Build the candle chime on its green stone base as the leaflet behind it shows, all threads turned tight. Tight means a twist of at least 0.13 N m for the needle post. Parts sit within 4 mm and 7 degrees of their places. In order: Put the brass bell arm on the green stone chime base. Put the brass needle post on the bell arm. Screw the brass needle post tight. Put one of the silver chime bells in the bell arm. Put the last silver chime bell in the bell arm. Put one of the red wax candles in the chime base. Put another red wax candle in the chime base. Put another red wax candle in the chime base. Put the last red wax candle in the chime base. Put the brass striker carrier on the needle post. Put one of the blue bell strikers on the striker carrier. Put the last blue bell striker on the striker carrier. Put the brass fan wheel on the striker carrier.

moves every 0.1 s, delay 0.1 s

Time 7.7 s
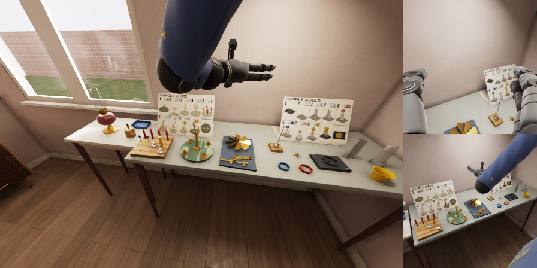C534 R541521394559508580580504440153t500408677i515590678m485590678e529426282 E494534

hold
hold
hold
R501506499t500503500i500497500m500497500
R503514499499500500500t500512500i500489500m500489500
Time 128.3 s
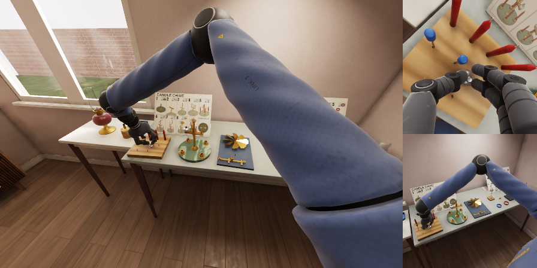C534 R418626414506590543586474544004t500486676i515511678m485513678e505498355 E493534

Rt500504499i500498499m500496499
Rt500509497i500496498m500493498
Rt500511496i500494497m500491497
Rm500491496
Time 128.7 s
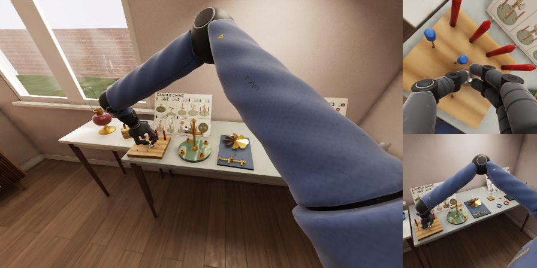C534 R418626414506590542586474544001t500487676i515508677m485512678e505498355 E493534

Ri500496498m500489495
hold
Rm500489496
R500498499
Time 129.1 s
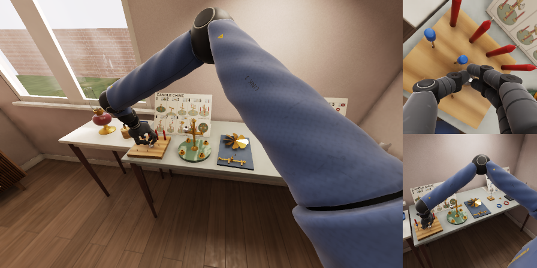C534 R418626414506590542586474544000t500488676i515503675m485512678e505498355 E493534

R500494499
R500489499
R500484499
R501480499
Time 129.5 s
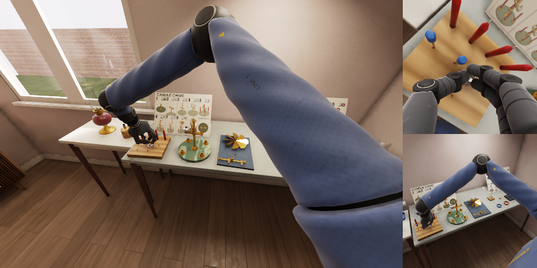C534 R418624414506590543586474544000t500488676i515503675m485512678e506496355 E493534

R505474499
R510467499
R515459499499499500500
R519454498499498500500
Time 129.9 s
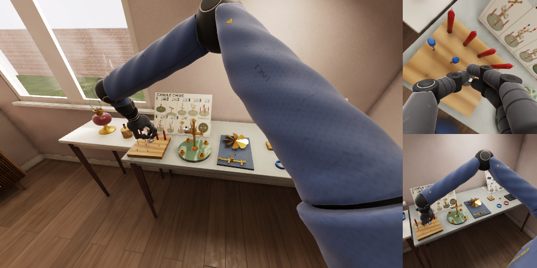C534 R420613414506590543586474544000t500488676i515503675m485512678e510490353 E493534

R523451498500497500500
R524450497500497499500
R526451497499497499500e530471487
R526451497499497500500
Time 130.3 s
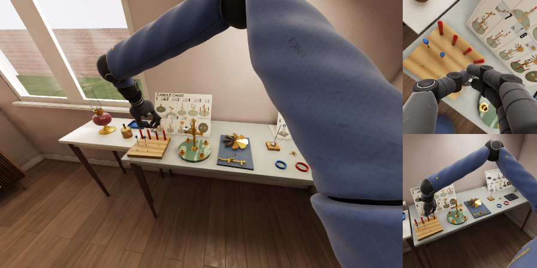C534 R429593413504590543584474548000t500488676i515503675m485512678e523476348 E493534

R527451498499497500500
R528453498499497499500
R529454498500497499500
R530454497500497500500
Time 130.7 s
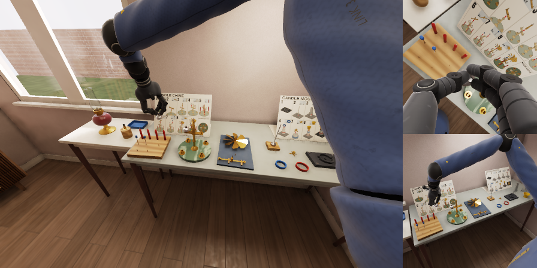C534 R442572412501591542581474552000t500488676i515503675m485512678e538464342 E493534

R532455496499497500500
R534456496499496499500e535481482
R536460496500496499500e535482481
R539463496500497499500
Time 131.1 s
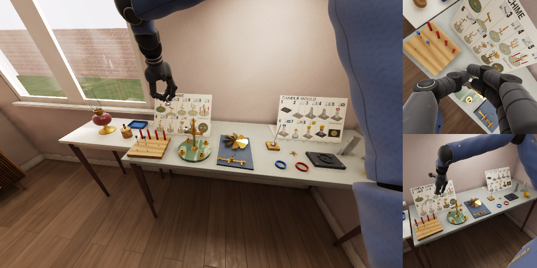C534 R456553411499591542578474557000t500488676i515503675m485512678e555455334 E493534

R544471496499497499500
R547482496500497500500
R547502496500497500500
R543521496500496499500e544511500
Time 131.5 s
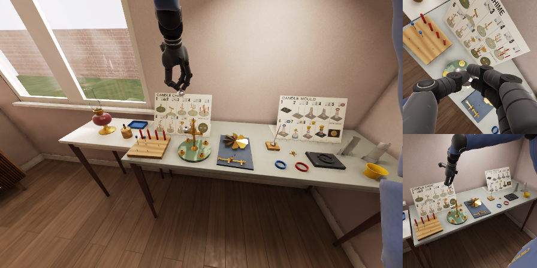C534 R475541409497590543575474561000t500488676i515503675m485512678e575450327 E493534

R533537497499496499500i500499500m500488495e535516506
R524545496499497500500
R517550497500497500500
R513550497500497499500
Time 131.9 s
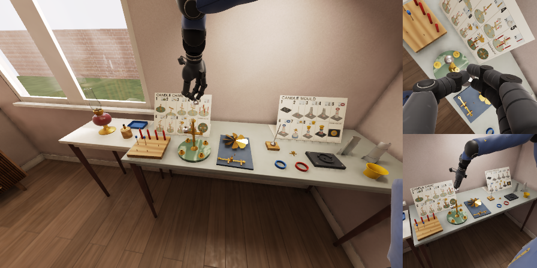C534 R490556408495591542571474565000t500488676i515503675m485512678e591456328 E493534

R510548497500498499500e511522518
R507544497500498500500e509520516
R504537498e507518514
R502528498500499500500
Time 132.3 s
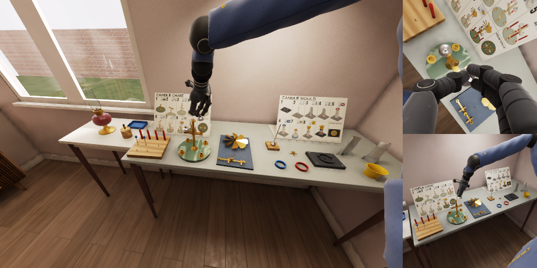C534 R495577407494591542569474568000t500488676i515503675m485512678e596465335 E493534

R501519498
R501512498
R500505499
hold
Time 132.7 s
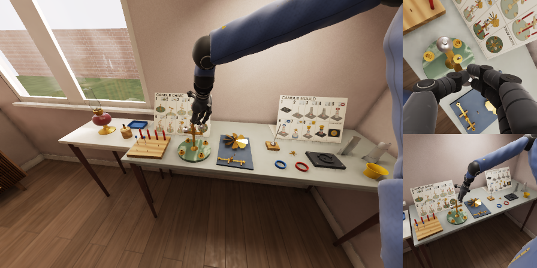C534 R496587407493591541568474568000t500488676i515503675m485512678e596470339 E493534

hold
hold
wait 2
R499498499501500500500
hold
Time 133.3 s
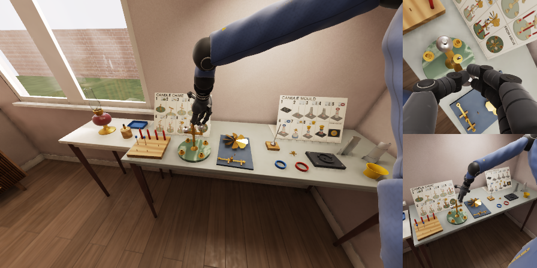C534 R496588407493591542568474568000t500488676i515503675m485512678e596470339 E493534

hold
hold
R499501498499500500500
R499503498
R499504498499500501500
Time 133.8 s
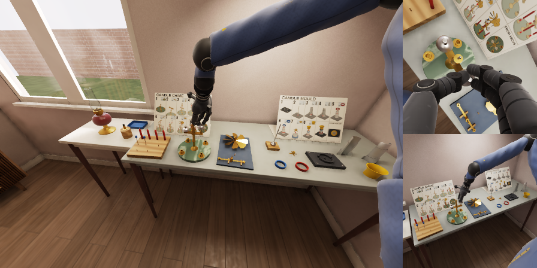C534 R496588407493591541568474569000t500488676i515503675m485512678e596470339 E493534

R499504498
R499504498
R499504499
R498504499
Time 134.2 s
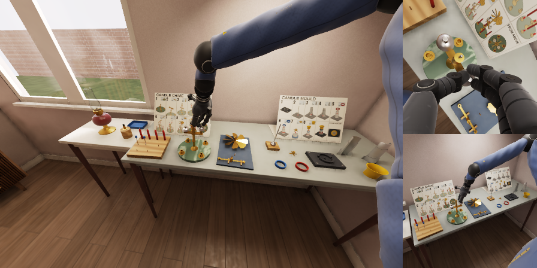C534 R496590407492591541568475569000t500488676i515503675m485512678e597472340 E493534

R499504499
R499504498
R499504498
R499504499
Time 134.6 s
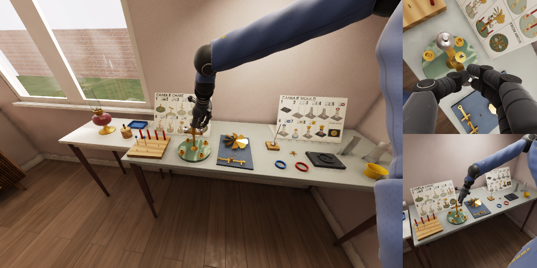C534 R496593407492591541568475569000t500488676i515503675m485512678e597473341 E493534

R499503499
hold
hold
hold
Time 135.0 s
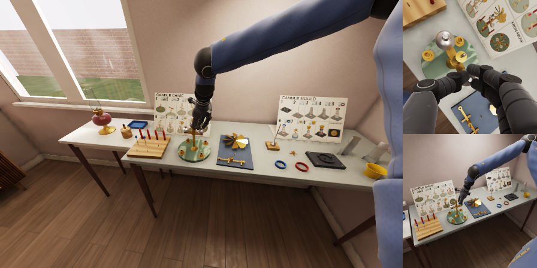C534 R496594407492591541568475569000t500488676i515503675m485512678e597474342 E493534

hold
Rt500504499m500493497
Rt500501500i500499500m500499500
Rt500499500i500502500m500501500
Rt500498500i500503500m500503500
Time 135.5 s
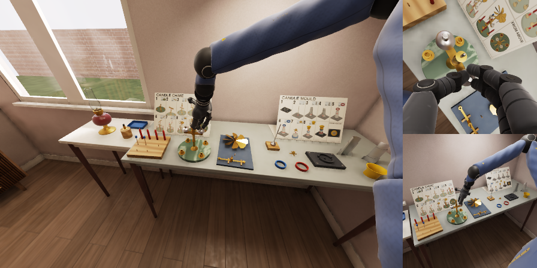C534 R496594407492591541568475569000t500488676i515503675m485513678e597474342 E493534

Rt500496499i500505500m500503499
Rt500492500i500511501m500507500
Rt500489500i500515502m500508500
Rt500493501i500513502
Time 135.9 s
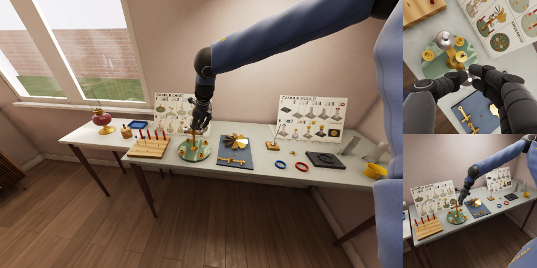C534 R496594407492591541568475569007t500484676i515508676m485516678e597474342 E493534

Ri500509502
Rt500499500
R499495499
R499488499
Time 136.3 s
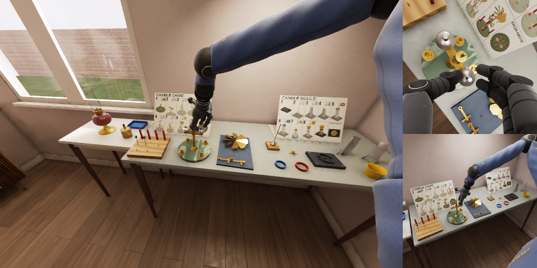C534 R496594407492591541568475569023t500476677i515521678m485523678e597474342 E493534

R498478499499500500500i500501500e501491492
R497469500e499486489
R492464502498500499500
R483460505496500498500
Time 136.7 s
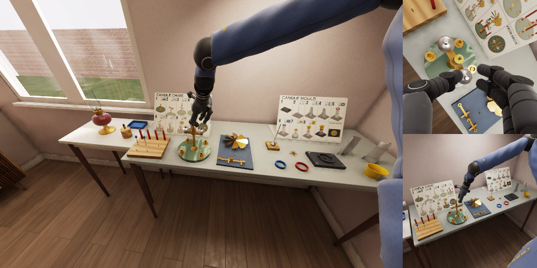C534 R496586407492591540568476569024t500476676i515522678m485523678e597470339 E493534

R472468510495500498500
R459484514495500498500
R453502516495500497500
R453515517495500497500e443510521
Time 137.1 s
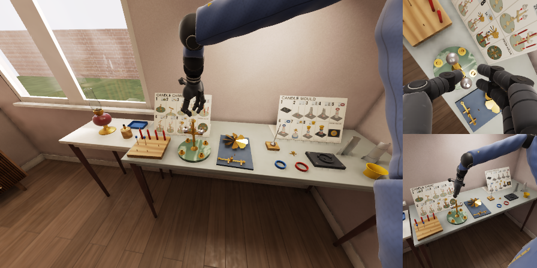C534 R484574412494594533568479571025t500476676i515522678m485523678e584465340 E493534

R456522515495501498500e445515521
R458527514495501498500
R460529513495500498500
R461531513495500498500
